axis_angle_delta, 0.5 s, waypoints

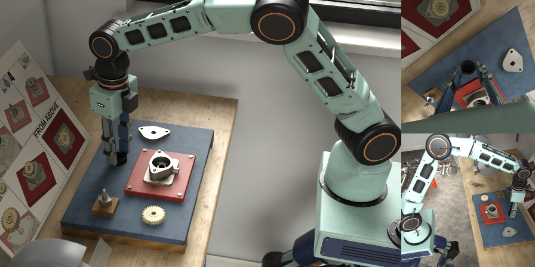R 566 39 971, 0 1 -100, -29 -96 -1, 39. Camera 212 973 1776, 14 -78 -61, -98 -20 4

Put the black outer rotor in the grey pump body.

position: -3.7 0.9 5.2; rotation: 0.00 -0.01 -1.00 13.0; gripper: 0.0
